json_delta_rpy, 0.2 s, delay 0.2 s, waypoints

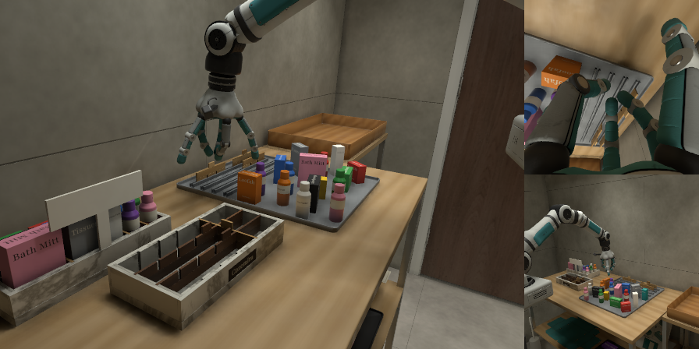R 757 -37 121, 11 -4 -99, 73 -67 11, 16, tips 0 -16 147, 89 -29 145, 10 13 147, -9 13 147, -89 -29 145. Base. Camera 377 707 354, 32 -89 -32, -94 -35 5

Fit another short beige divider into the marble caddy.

{"arm": {"position": {"x": 59.5, "y": -96.4, "z": -3.8}, "rotation": {"roll": -4.5, "pitch": -2.5, "yaw": 26.3}, "thumb": {"thumb_x": 0.0, "thumb_y": -0.5, "thumb_z": -0.6}, "index": {"index_x": -0.2, "index_y": 0.0, "index_z": 0.1}, "middle": {"middle_x": 0.0, "middle_y": -0.8, "middle_z": 0.0}, "ring": {"ring_x": -0.4, "ring_y": 0.0, "ring_z": 0.8}, "little": {"little_x": -0.3, "little_y": 0.4, "little_z": 0.1}}, "base": {"forward": -0.2, "left": -0.5, "turn_left": 0.0}}
